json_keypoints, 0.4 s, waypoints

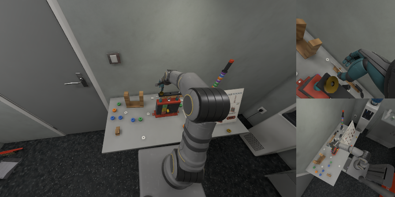R 553 -14 281, -1 0 -100, 100 2 -1, 29, tips 13 20 104, 18 62 105, 3 62 105. Base. Camera 18 149 791, 66 -8 -75, -12 -99 0
{"arm": {"points": [554.0, -13.9, 401.2, 528.7, -14.2, 281.3, 578.1, -13.2, 281.0], "thumb": [12.7, 20.5, 103.8], "index": [18.0, 62.4, 105.1], "middle": [3.4, 62.4, 105.3]}, "base": [0.0, 0.0, 0.000]}

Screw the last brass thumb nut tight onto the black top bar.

{"arm": {"points": [517.6, -28.4, 401.3, 490.6, -28.9, 281.3, 544.0, -27.8, 281.2], "thumb": [12.3, 16.8, 104.4], "index": [18.0, 62.5, 105.1], "middle": [3.4, 62.2, 105.2]}, "base": [0.0, -0.1, 0.000]}
